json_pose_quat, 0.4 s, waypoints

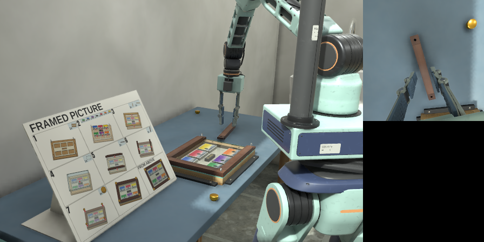R 572 138 54, -1 2 -100, -49 -87 -1, 40. Base. Camera -940 536 516, 95 -13 -29, -13 -99 2
{"arm": {"position": [0.572, 0.138, 0.054], "rotation": [0.007, -0.968, 0.251, 0.008], "gripper": 0.040}, "base": [0.000, 0.000, 0.000]}

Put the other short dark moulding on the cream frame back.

{"arm": {"position": [0.570, 0.138, 0.025], "rotation": [0.004, -0.968, 0.251, 0.003]}}
